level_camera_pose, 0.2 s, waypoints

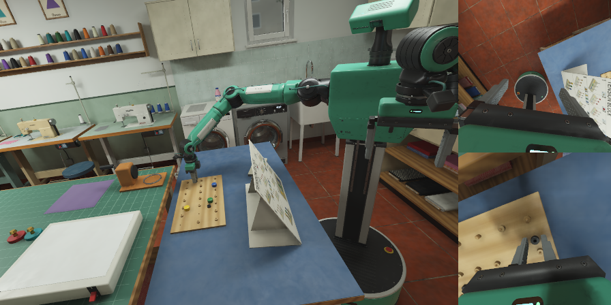R -279 663 1062, 0 100 0, 9 0 100, 28. L 340 258 417, 0 100 0, -86 0 50, 110. Base. Camera 1511, -5 44 90, 99 12 0
R430666516500600500509500600028 L585564354500600500414500550110 B500500500

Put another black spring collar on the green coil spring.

R430667516500600500509500600028
